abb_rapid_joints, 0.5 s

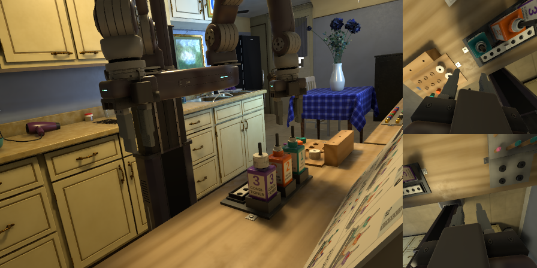R joints 40 16 31 117 0 17 -41, 285 -374 228, -1 1 -100, 1 -100 -1, 30. L joints -14 25 35 111 4 9 -32, 353 114 175, 0 -1 -100, -66 -75 1, 48. Torso joints 884. Base. Camera 715 -634 347, -69 69 -23, 72 68 -11
T_ROB_R: MoveAbsJ [39.5,16.2,30.7,117.1,0.2,16.5,-40.6], vmax, fine, tool0;
T_ROB_R: g_MoveTo 30.1;
T_ROB_L: MoveAbsJ [-13.9,25.1,35.0,110.8,3.8,8.7,-31.5], vmax, fine, tool0;
T_ROB_L: g_MoveTo 47.6;
Set_torso [884.2];
Set_base [0.0,0.0,0.0];

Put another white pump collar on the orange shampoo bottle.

T_ROB_R: MoveAbsJ [39.5,16.1,30.7,117.1,0.2,16.5,-40.5], vmax, fine, tool0;
T_ROB_L: MoveAbsJ [-2.4,27.4,39.5,110.3,6.8,2.6,-25.3], vmax, fine, tool0;
Set_base [0.1,0.0,0.0];
